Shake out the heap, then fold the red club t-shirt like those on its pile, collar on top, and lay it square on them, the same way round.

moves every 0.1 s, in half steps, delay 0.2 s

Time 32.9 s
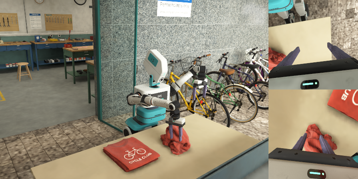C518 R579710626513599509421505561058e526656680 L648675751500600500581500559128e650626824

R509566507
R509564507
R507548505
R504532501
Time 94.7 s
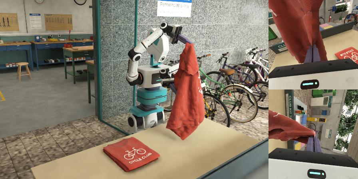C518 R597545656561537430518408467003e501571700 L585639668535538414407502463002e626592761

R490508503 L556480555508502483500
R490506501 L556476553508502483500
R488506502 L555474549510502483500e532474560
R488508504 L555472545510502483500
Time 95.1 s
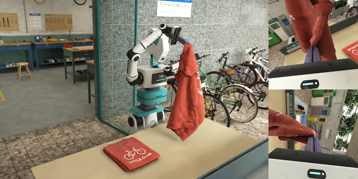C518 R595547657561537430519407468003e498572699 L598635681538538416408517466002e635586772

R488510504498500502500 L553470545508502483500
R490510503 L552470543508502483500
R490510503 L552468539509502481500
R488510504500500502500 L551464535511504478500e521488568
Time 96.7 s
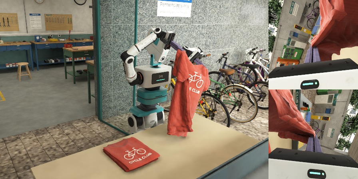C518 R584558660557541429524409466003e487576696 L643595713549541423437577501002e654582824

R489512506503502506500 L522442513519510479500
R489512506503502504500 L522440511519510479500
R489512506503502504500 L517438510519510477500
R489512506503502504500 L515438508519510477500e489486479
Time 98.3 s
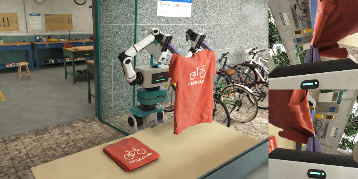C518 R578564662553546429528411463003e483577695 L653565718552547429472588538002e647575820

hold
hold
hold
hold
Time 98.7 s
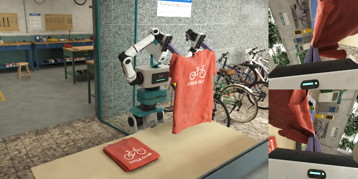C518 R578564662553546429528411463003e483577695 L653565718552547429472588538002e647575820

hold
hold
hold
hold
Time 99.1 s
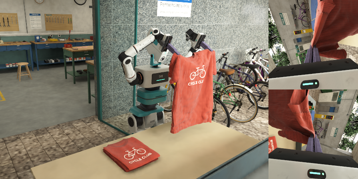C518 R578564662553546429528411463003e483577695 L653565718552547429472588538002e647575820

hold
hold
hold
hold
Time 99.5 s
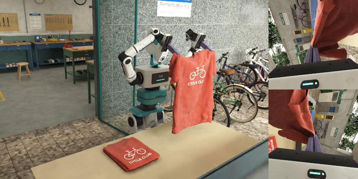C518 R578564662553546429528411463003e483577695 L653565718552547429472588538002e647575820

hold
hold
hold
hold
hold
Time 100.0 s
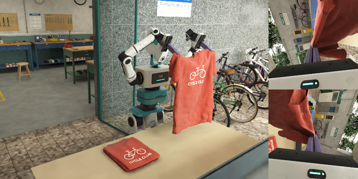C518 R578564662553546429528411463003e483577695 L653565718552547429472588538002e647575820

hold
R514460482 L514460482
R529420462 L529418462
R536406453 L534406453
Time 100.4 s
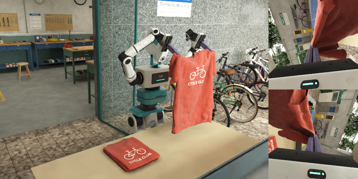C518 R578564662553546429528411463003e483577695 L653565718552547429472588538002e647575820

R529424462 L529424462
R514460482 L514460482
R495504507 L497506505
R478554529 L480556529
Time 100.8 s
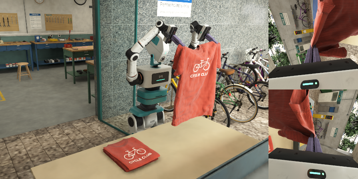C518 R584547654553548430528412461003e498570701 L660547709552548429471588539002e638569807

R467588543e424530472 L470588544e548528570
R466594545502500502500e429530479 L466592547
R478560531 L476560530
R495518509 L493518507
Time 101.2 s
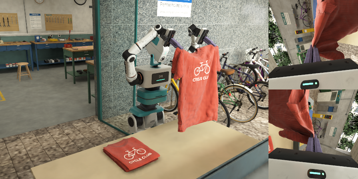C518 R581557658553545428527411464003e488574697 L656557714553546428473589537002e644573816

R514468482 L512468482
R527426464 L527428462
R535408457 L532408455
R529420462 L529420462
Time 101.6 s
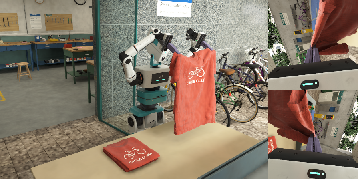C518 R579561660553547429528412462003e485576696 L654561716552547429472588538002e646574819

R515456480 L515456480
R498500502 L498502502
R479550527 L479550527
R467584543 L469584543
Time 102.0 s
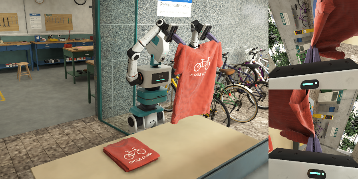C518 R585546653553548430528412461003e499570702 L660546709552548429471588538002e637569807

R466594547 L466594547e543530565
R478566531 L476564532
R492528513 L489526512
hold
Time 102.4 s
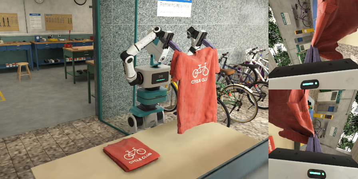C518 R579561661553545428527411463003e485576696 L655561716553546428473589536002e646575819

hold
R500498500
hold
hold
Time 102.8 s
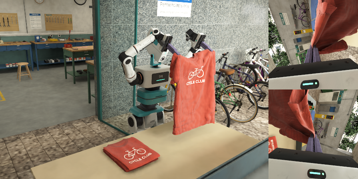C518 R578565662553547429528412462003e483577695 L653565718552547429472588538002e647575821

hold
hold
hold
hold
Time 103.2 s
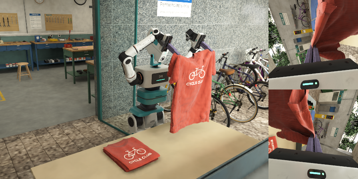C518 R578564662553547429528412462003e483577695 L653565718552547429472588538002e647575821

hold
hold
hold
hold
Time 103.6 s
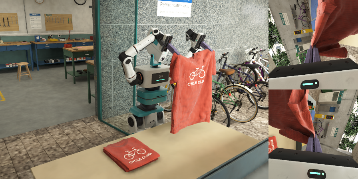C518 R578564662553547429528412462003e483577695 L653565718552547429472588538002e647575821

hold
hold
hold
hold
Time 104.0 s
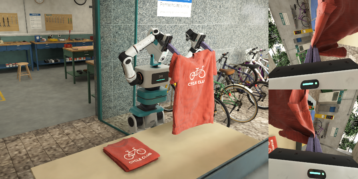C518 R578564662553547429528412462003e483577695 L653565718552547429472588538002e647575821

hold
hold
hold
hold
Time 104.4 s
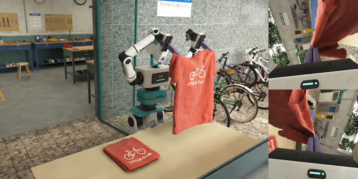C518 R578564662553547429528412462003e483577695 L653565718552547429472588538002e647575821

hold
hold
hold
hold
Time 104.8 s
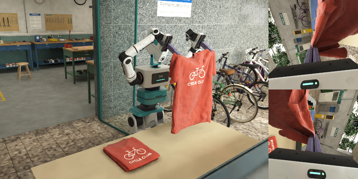C518 R578564662553547429528412462003e483577695 L653565718552547429472588538002e647575821

hold
hold
hold
hold
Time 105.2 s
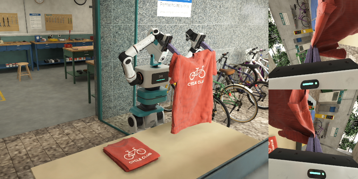C518 R578564662553547429528412462003e483577695 L653565718552547429472588538002e647575821

hold
hold
hold
hold
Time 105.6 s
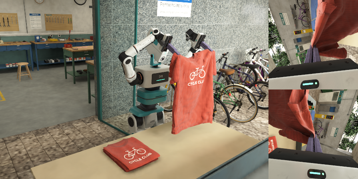C518 R578564662553547429528412462003e483577695 L653565718552547429472588538002e647575821

hold
hold
hold
hold
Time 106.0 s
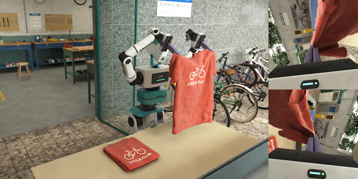C518 R578564662553547429528412462003e483577695 L653565718552547429472588538002e647575821

hold
hold
hold
hold
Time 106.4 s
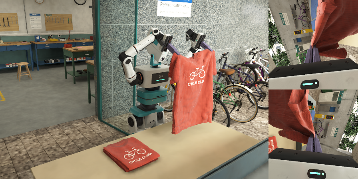C518 R578564662553547429528412462003e483577695 L653565718552547429472588538002e647575821

hold
hold
hold
hold
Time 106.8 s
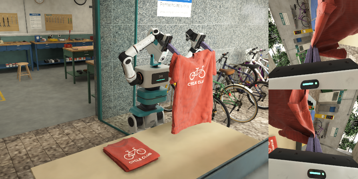C518 R578564662553547429528412462003e483577695 L653565718552547429472588538002e647575821

hold
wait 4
B498500500
B491500500
B481500500
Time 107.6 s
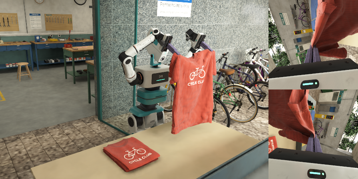C518 R578564662553547429528412462003e483577695 L653565718552547429472588538002e647575821

B470500500
B461500500
B453500500
B446500500
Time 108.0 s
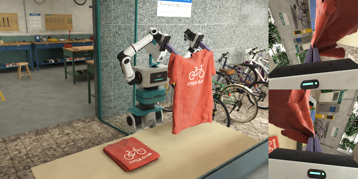C518 R574565668553547429528412462003e479577701 L649565723552547429472588538002e643575827

B441500500
B437500500
B435500500
B434500500
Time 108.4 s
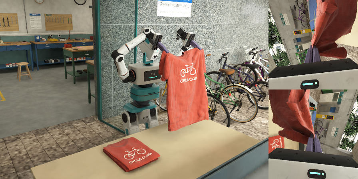C518 R560564687553547429528412462003e465577720 L635565742552547429472588538002e629575845

B434500500
B436500500
B440500500
B446500500
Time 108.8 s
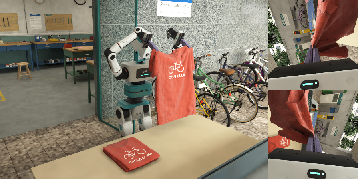C518 R542564711553547429528412462003e448577744 L618565766552547429472588538002e612575869

B452500499
B459500499
B468500500
B477500501
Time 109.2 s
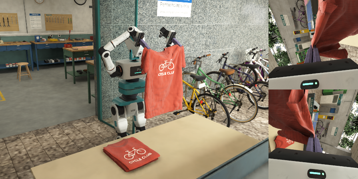C518 R527564731553547429528412462003e433577764 L603564787552547429472588538002e597575889

B487500500
hold
hold
hold
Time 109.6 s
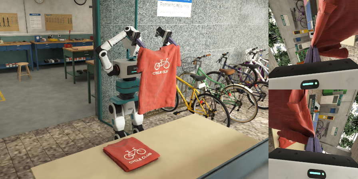C518 R521564740553547429528411462003e427577773 L596564795552547429472588537002e591575898

hold
hold
L500500500
R500508500e500508500 L500510500e500508500
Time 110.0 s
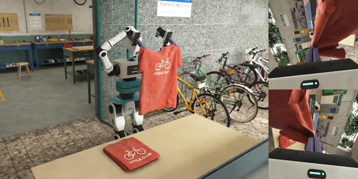C518 R521564739553547429528412462003e427577773 L597565795552547429472588538002e591575898

R500522500e500522500 L500522500e500522500
R500534500e500534500 L500532500e500534500
R500544498e498542498 L500542500e502540500
R500550498e497544496 L500550500e504544501
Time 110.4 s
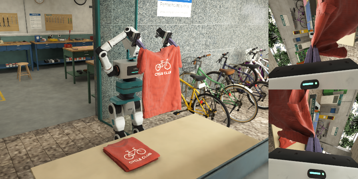C518 R521567740553547429528412462003e426579773 L597567795552547429472588538002e591578898

R500548500e498544498 L500548500e502542502
R500542502e500540500 L500542500e500540500
R500538502e500538500 L500538502e500540500
R500536500e502538502 L500536502e498538500
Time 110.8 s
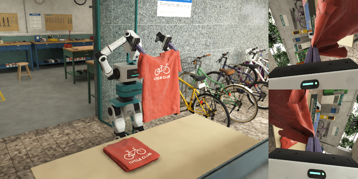C518 R521577739553547429528412462003e426589772 L597578795552547429472588538002e591587898

R500540500e500540500 L500540500e500540500
R498538500e500538500 L500538500e500538498
R500536500e500538500 L500536500e500538500
R500538500e500538500 L500538500e500538500
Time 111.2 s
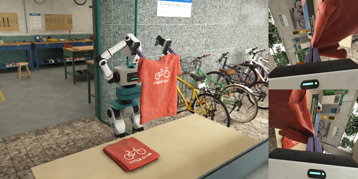C518 R521586740553547429528412462003e426598772 L597586795552547429472588538002e591596898

R500536502e500538502 L500536500e498538500
R500538500e500540502 L500538500e498540500
R500540500e502540500 L498540500e498540498
R500534500e502538502 L500534500e498538498
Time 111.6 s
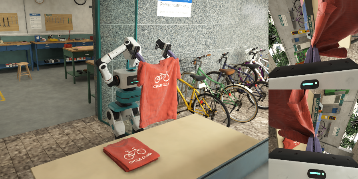C518 R521595740553547429528412462003e426606772 L597595795552547429472588538002e591604898

R500522500e505528503 L500522500e495530497
hold
hold
hold
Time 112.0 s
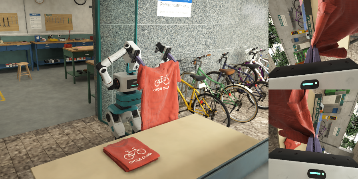C518 R521602740553547429528412462003e427614773 L597602795552547429472588538002e591613898

hold
hold
hold
hold
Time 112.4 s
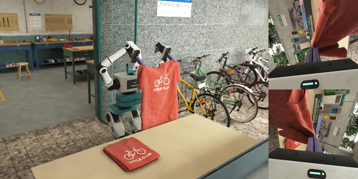C518 R521602740553547429528412462003e427614773 L597602795552547429472588538002e591613898

hold
hold
hold
hold
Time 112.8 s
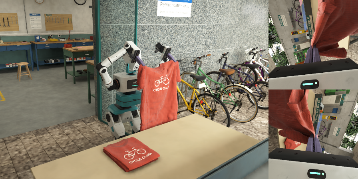C518 R521602740553547429528412462003e427614773 L597602795552547429472588538002e591613898

hold
hold
hold
hold
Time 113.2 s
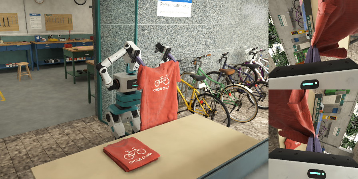C518 R521602740553547429528412462003e427614773 L597602795552547429472588538002e591613898

hold
hold
hold
hold
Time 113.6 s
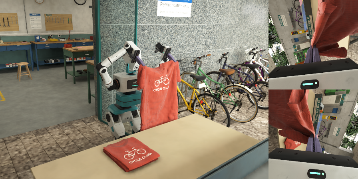C518 R521602740553547429528412462003e427614773 L597602795552547429472588538002e591613898

hold
hold
R500518500 L500518500
R500538500 L500538500
R500558498502500502500 L500558498502500502500
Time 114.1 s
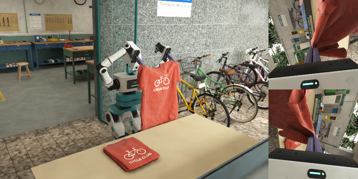C518 R521602740553547429528412462003e427614773 L597602795552547429472588538002e591613898

R500570498 L500570500
R500574498503500504500 L500574500502500502500
R500574498 L500574500502500502500
R500576500504500501500 L500574498504500501500e515520510
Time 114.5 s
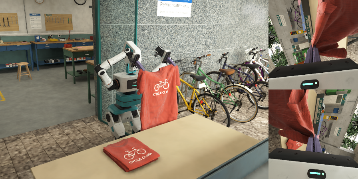C518 R521614739552547429528412462003e423619769 L597614795552548429471588538002e595617900

R500576498 L500574498e514520510
R500576498503498504500 L500574500502500502500e515522508
R500574498 L500576500
R502574498502500502500e488520489 L500574498502500502500
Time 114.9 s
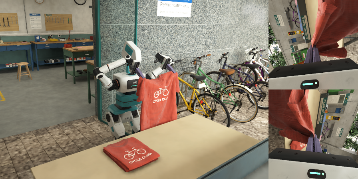C518 R521630739552549430529413460003e420626765 L596630794552549430471587540002e599622902

R500574498e491518491 L500574498504500501500
R500574500502500502500e492522489 L500574500
R500576498 L500574500502500502500
R500574498502500502500 L500574500
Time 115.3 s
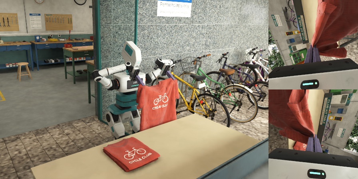C518 R521647738551551431530414459003e417631763 L597647794551551431470586541002e602627902

R500572498503500504500 L500572498502500502500
R500558498 L500556498
R500538500502500502500 L500538500502500502500
R500518502 L498520502
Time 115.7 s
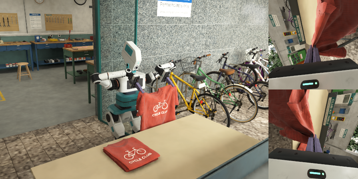C518 R521664738551553432532415458003e417637760 L596664794551552432469585542002e606632901

hold
R500500500
hold
hold
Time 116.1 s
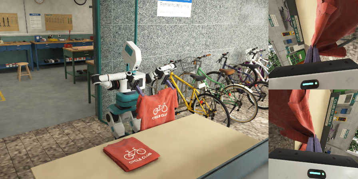C518 R521669738550554432532416457003e417638758 L596669794551553432468585543002e607634900

hold
hold
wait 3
R497502496 L504502501e499498506
R493506493502500502500 L508506503502500502500e499500510
